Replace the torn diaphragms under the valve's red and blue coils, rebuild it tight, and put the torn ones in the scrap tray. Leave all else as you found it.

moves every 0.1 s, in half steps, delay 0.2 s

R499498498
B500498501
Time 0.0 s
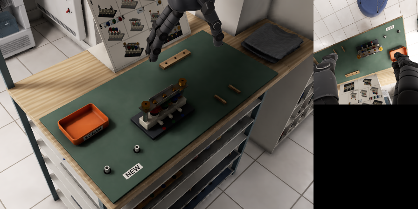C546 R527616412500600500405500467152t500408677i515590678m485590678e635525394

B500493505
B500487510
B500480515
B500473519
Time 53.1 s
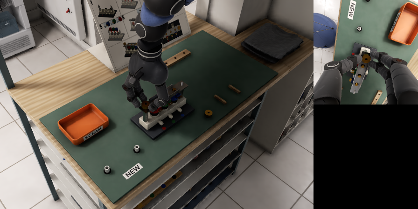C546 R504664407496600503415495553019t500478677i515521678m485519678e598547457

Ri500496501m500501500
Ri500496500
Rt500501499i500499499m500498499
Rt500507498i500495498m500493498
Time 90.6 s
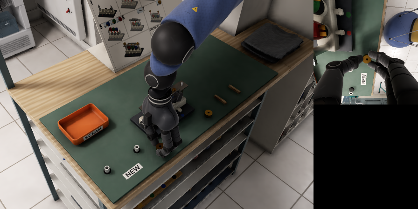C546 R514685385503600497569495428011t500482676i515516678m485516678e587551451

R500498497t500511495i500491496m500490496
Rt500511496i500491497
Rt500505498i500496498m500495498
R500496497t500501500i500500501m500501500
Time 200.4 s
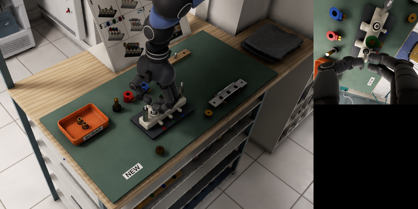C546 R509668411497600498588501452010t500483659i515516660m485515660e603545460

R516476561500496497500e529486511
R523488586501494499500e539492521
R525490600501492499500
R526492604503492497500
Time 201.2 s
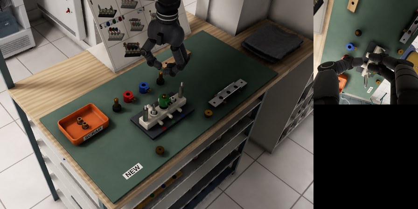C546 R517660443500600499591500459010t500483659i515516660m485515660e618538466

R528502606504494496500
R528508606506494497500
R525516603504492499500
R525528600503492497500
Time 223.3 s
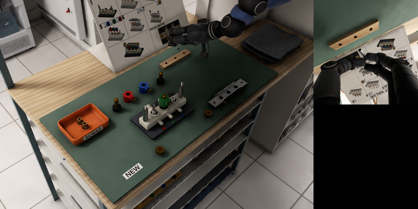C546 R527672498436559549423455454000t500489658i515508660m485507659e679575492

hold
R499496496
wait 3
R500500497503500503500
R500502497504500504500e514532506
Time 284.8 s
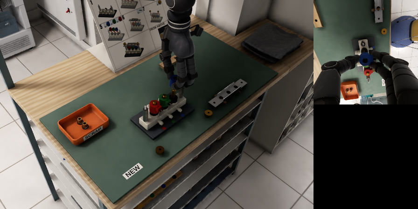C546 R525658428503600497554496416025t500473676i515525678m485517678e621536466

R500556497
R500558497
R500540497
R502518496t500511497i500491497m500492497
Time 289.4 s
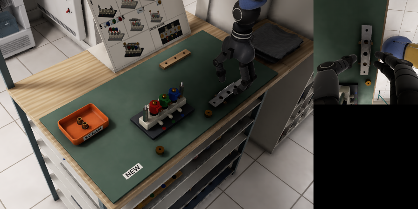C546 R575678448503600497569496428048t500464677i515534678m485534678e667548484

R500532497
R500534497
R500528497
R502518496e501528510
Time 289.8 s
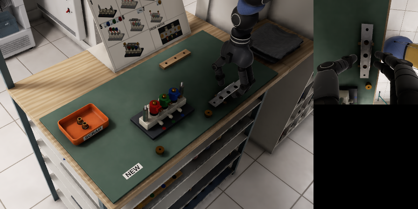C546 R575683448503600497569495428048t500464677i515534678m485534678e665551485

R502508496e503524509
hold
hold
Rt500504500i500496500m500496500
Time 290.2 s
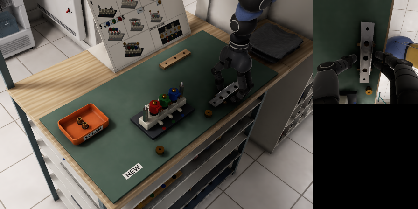C546 R575687448503600497569495428048t500464677i515534678m485534678e664555487

Rt500505500i500495500m500495500
Rt500505500i500495500m500495500
Rt500505500i500495500m500495500
Rt500505500i500495500m500495500
Rt500505500i500495500m500495500
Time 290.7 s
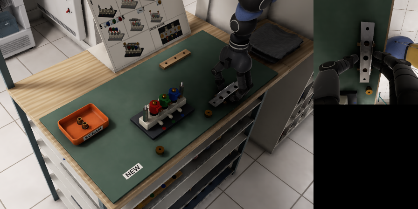C546 R575687448503600497569496428039t500469676i515530678m485530678e664556487

Rt500505500i500495500m500495500
Rt500500501i500495500m500499500
Rt500506498i500496498m500495498
Rt500512496i500491497m500490497
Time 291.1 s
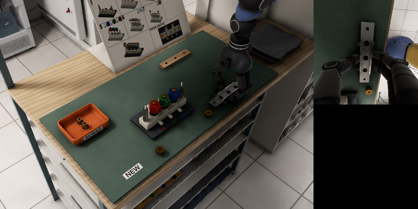C546 R575687448503600497569496428029t500473677i515525679m485525678e664556487

Rt500518492i500488495m500487495
Rt500517493i500488496m500487496
Rt500517494i500487496m500486496
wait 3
R500482497
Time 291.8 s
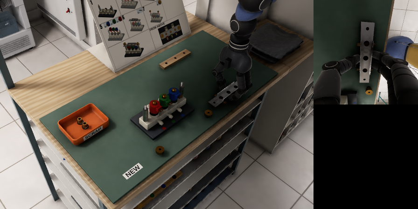C546 R575687448503600497569496428026t500475676i515524678m485524678e664556487

R499466499
R496440496
R490420493
R475406485e496450479
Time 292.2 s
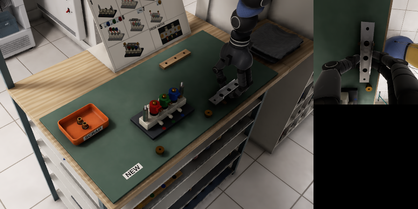C546 R575683448503600497569496428026t500475676i515524678m485524678e665554486

R457406477e473446474
R436418467e450452473
R421438459e427464472
R409460456e413474472
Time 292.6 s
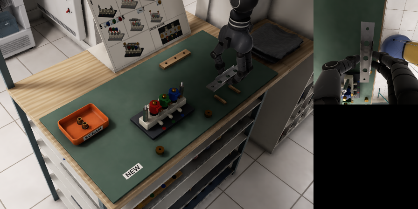C546 R570667446503600497569496428026t500475676i515524678m485524678e664544482

R405472452e406484473
R404484450e406492473
R405492452e403498470
R405498452e403504467
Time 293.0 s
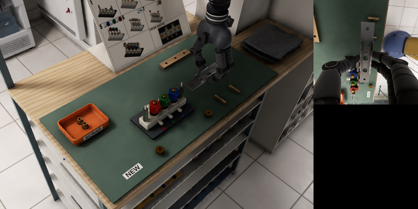C546 R549657436504600497569495428026t500475676i515524678m485524678e646537476

R405500452e406506465
R408504455e410512466
R416506458e418514468
R439510467e440514477
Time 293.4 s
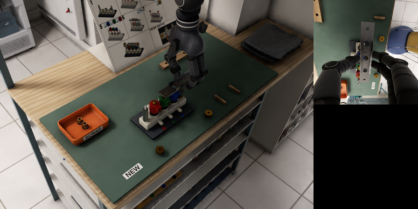C546 R529657426504600497569495428026t500475676i515524678m485524678e626537468

R464512479
R485508490
hold
hold
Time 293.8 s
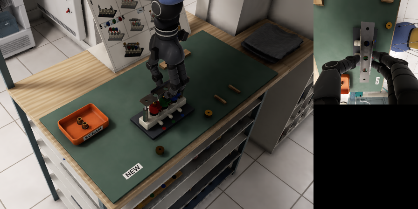C546 R517660421504600497569495428026t500475676i515524678m485524678e612539462

hold
R500504497
R500514497
R500518497
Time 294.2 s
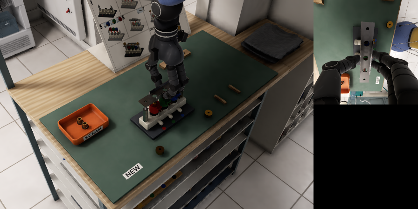C546 R517660421503600497569496428026t500475676i515524678m485524678e611539462

R500516497
hold
hold
hold
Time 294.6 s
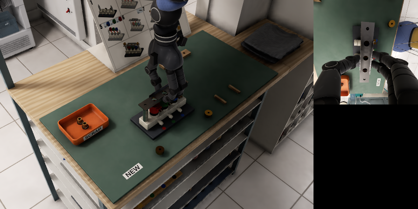C546 R517664421503600497569495428026t500475676i515524678m485524678e610541463

hold
hold
hold
R500510497
R500520497
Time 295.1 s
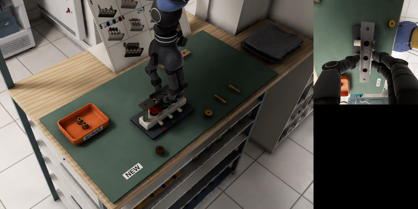C546 R517664421503600497569496428026t500475676i515524678m485524678e610542463

R500514497
R500502497
hold
hold
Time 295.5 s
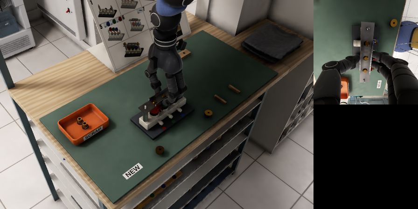C546 R517667421503600497569495428026t500475676i515524678m485524678e610544464

hold
hold
R501498499
hold
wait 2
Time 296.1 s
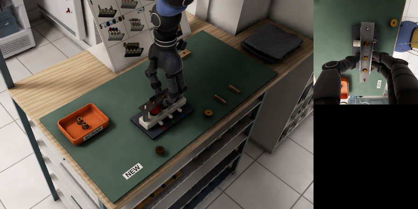C546 R517668421503600497569496428026t500475676i515524678m485524678e610544464

R502496496t500509497i500493498m500493498
Rt500499500i500499500m500499500
Rt500499500i500501500m500501500
Rt500498500i500503500m500503500
Rt500497500i500504500m500504500
Rt500492500i500508500m500508500
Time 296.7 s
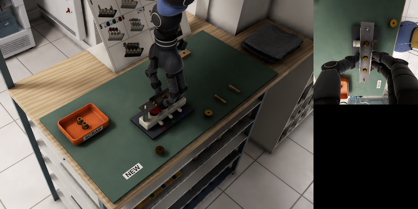C546 R517667421503600497569496428029t500473676i515525678m485525678e610544464

Rt500492500i500508500m500508500
hold
R500496497t500498500
R500476497
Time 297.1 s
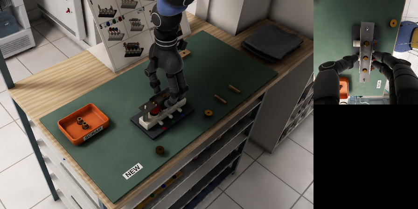C546 R517667421503600497569496428043t500466677i515532678m485532678e610543464

R500454497500498500500t500502500i500497500m500497500
R500452489500482500500t500510500i500495500m500495500e505468485
R498468477500460500500t500505500i500495500m500495500e494468476
R497482465500432500500t500505500i500495500m500495500e481470468
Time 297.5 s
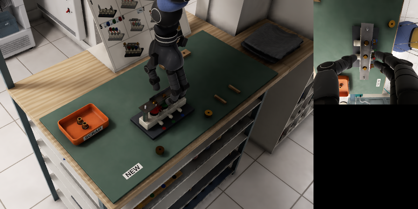C546 R517665421503600497569495428048t500464677i515535678m485535678e611541463

R496488457500410500500t500503500i500495500m500495500e476466462
R497492453500398500500t500501500i500499500m500499500e474464458
R497492450500394500500t500504499i500497499m500497499e475464455
R497494450500394500500t500501500i500498500m500498500e476466457
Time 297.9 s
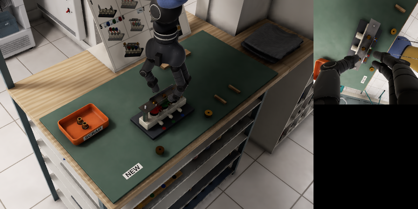C546 R517659415504600498594495466034t500472677i515528678m485528678e608533456

R497496450500396500500t500505499i500496499m500496499e479466457
R497498450500396500500t500510497i500492498m500492498e480468458
R497498450500394500500t500501500i500499500m500499500e482468457
R499500452500394500500t500496501e484470460
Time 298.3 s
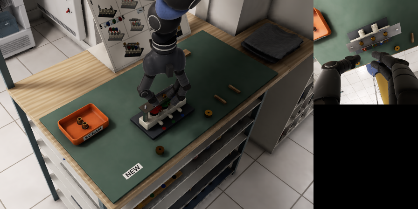C546 R516658406505600501594495533029t500474676i515526678m485526678e603525446

R497504450500394500500t500494502e484474460
R499510452499396501500i500502501e484478463
R499516452499396501500e483484464
R499530452500400500500e476494468
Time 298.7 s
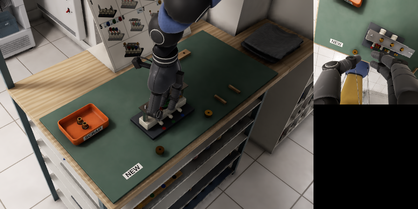C546 R516659395502600505536495593026t500475676i515523677m485523678e600518436

R498544458500408500500e470506474
R498558469499430499500e465520483
R499564479499458501500e465532497
R500562489499480501500
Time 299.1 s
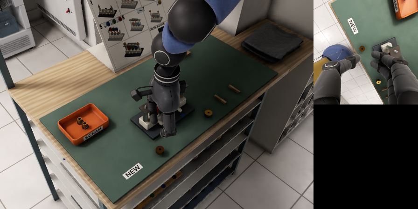C546 R515665386499600505465495593027t500474676i515524678m485524678e595515428

R502546496
R500526497
R502508496500500500500
hold
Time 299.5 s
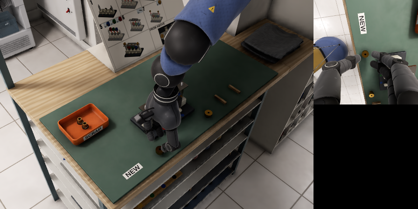C546 R515678384498600504447496584027t500474676i515524678m485524678e588521428

hold
R501504499500494500500
R501510499500488500500
R501512499500484500500
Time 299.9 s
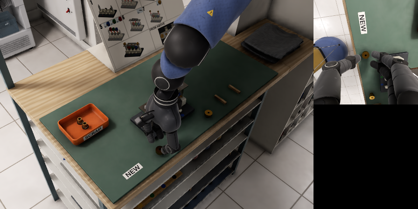C546 R515679383498600504446496584027t500474676i515524678m485524678e587522428

R502514496501484501500
R502520496501488501500
R502524496
R500522497
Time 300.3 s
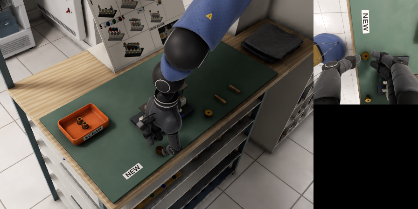C546 R515682383497600503438496578027t500474676i515524678m485524678e586523428

R500516500
R500506500
R500500497
Rt500504500i500496500m500497500
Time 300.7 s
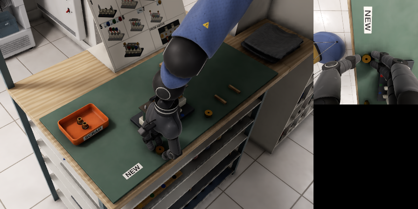C546 R515686383497600504436495577027t500474676i515524678m485524678e584526429

Rt500505500i500495500m500496500
Ri500495500
Rt500505500i500495500m500496500
Rt500505500i500495500m500496500
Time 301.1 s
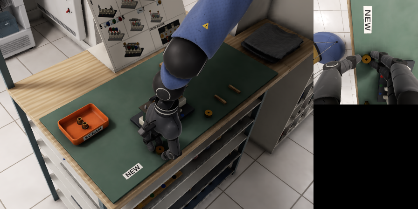C546 R515687383497600504436495577022t500477676i515522678m485522678e584526429

Rt500502500i500495500m500496500
Rt500503499i500497499m500498500
Rt500510496i500493497m500493498
Rt500518492i500488494m500488495
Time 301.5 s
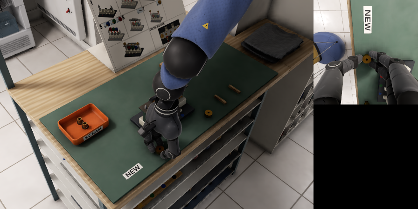C546 R515687383497600504436495577015t500480677i515518679m485519678e584526429

Rt500519491i500486494m500486494
Rt500519492i500486494m500485494
Ri500486495
R500494497
